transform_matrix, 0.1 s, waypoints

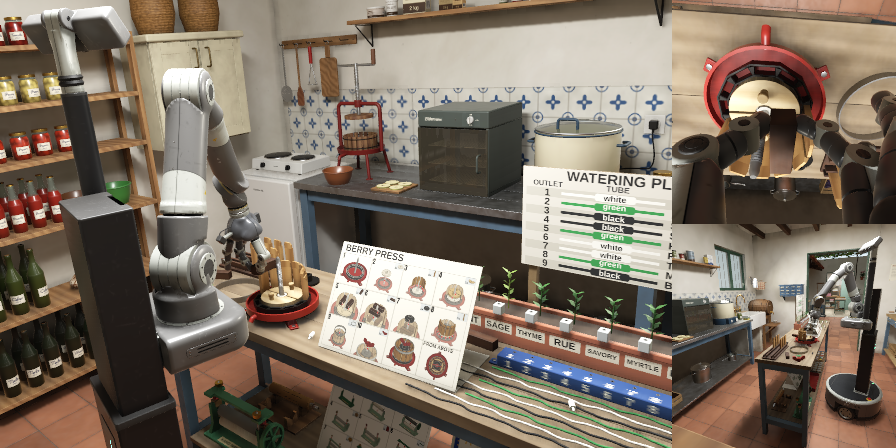R 380 330 175, 16 5 -99, -25 97 0, 21, tips 0 -24 175, 30 95 177, 0 20 178, -30 95 176. Base. Camera -309 -1169 799, 53 79 -30, 82 -57 -8
matrix: -0.954 -0.253 0.161 0.380 -0.249 0.967 0.045 0.330 -0.168 0.003 -0.986 0.175; gripper: 0.021; thumb: 0.000 -0.024 0.175; index: 0.030 0.095 0.177; middle: 0.000 0.020 0.178; ring: -0.030 0.095 0.176
base: 0.000 0.000 0.000

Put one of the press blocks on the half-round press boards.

matrix: -0.954 -0.254 0.162 0.379 -0.249 0.967 0.046 0.331 -0.168 0.003 -0.986 0.129; gripper: 0.006; thumb: 0.000 0.001 0.164; middle: 0.000 -0.018 0.157; ring: -0.030 0.096 0.176
